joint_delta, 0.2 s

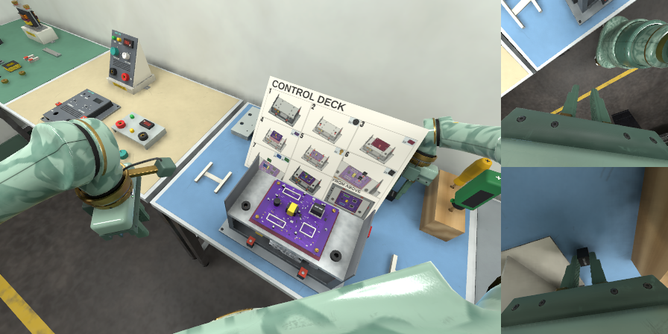R joints 59 59 -97 45 -90 86 2, 356 -532 24, -26 27 -93, -76 -65 2, 19. L joints 59 38 -66 128 122 -137 42, 332 143 222, -2 1 -100, -100 1 2, 22. Torso joints 416. Base. Camera 113 -18 644, 58 -14 -80, -24 -97 0

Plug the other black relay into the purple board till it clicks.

R510513498522493504510481 L500500500501500500500500
